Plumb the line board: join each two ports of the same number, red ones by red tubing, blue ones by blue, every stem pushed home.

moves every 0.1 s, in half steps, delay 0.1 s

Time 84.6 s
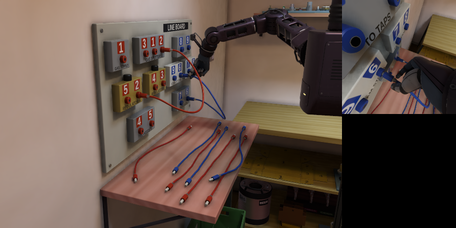C517 R522565608440576476530550581005t513527605i513552606m505537563r492534556l482533550e606506586

R501498498t500506500i501494500
Rt500507499i500495500
Rt500507499i500494499
Rt500508499i500493499
Rt500508499
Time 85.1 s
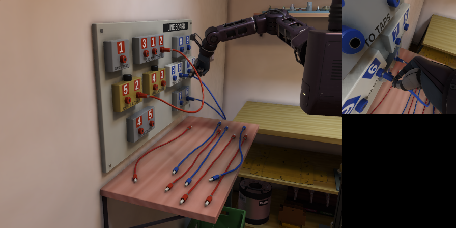C517 R522565609440576476530550581000t512531606i513546606m505537563r492534556l482533550e606506586

Rt501509497i501493498
Rt502521492i503481492m500500498r500500498l500500498
Rt504530485i506471485m500500497l501500498
Rt504534482i506468482r500500497
Rm500500497l501501498
Rm500500497r500500498l501500498
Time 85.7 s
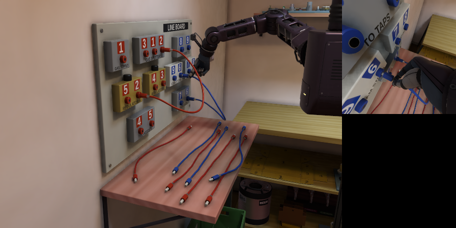C517 R522565609440576476530550581000t513533605i514545606m505537560r492534554l482533548e606506587

Rr500500498
Rm500500497r500500498l500500498
Rr500500498l500500498
Rm500500498r500500498
Rm500500498r500500498l500500498
